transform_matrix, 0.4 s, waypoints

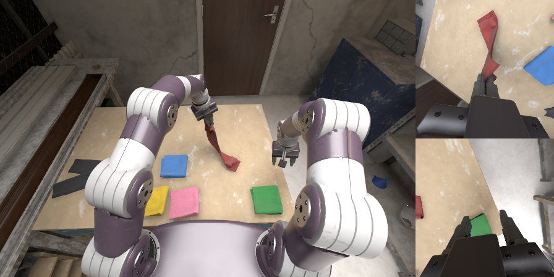R 415 -327 973, -1 -22 -98, -20 -96 22, 60. L 567 -10 1060, 11 -23 -97, -42 87 -26, 7. Base. Head 0 52. Camera 18 -1 1646, 62 0 -79, 0 -100 0
right matrix: 0.980 -0.201 -0.007 0.415 -0.198 -0.955 -0.221 -0.327 0.038 0.218 -0.975 0.973; gripper: 0.060
left matrix: -0.902 -0.417 0.112 0.567 -0.432 0.871 -0.234 -0.010 0.000 -0.259 -0.966 1.060; gripper: 0.007
base: 0.000 0.000 0.000
head: -0.001 0.906

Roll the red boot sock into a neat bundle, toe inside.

right matrix: 0.979 -0.202 -0.007 0.415 -0.199 -0.955 -0.220 -0.327 0.038 0.217 -0.975 1.010
left matrix: -0.902 -0.416 0.112 0.568 -0.431 0.871 -0.234 -0.011 0.000 -0.259 -0.966 1.097
